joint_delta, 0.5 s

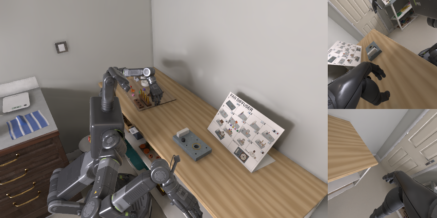R joints 119 111 -72 114 -109 97 -141, 300 -603 183, 0 0 -100, 70 -71 0, 96, tips 15 -12 123, 21 106 124, 4 106 125, -13 107 122, -28 104 102. L joints 105 80 -79 118 121 -73 -38, 391 262 119, 0 0 -100, -22 98 -1, 39, tips 15 -20 124, 24 -73 125, 6 -74 125, -10 -40 66, -21 -39 60. Torso joints 164. Base. Camera 90 -1040 1033, 22 78 -59, 96 -28 -1

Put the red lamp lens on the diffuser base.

R500500500500500501500500t500500500 L516703502436514426426501t500500500i500500500m500500500r500500500l500500500 B500500500
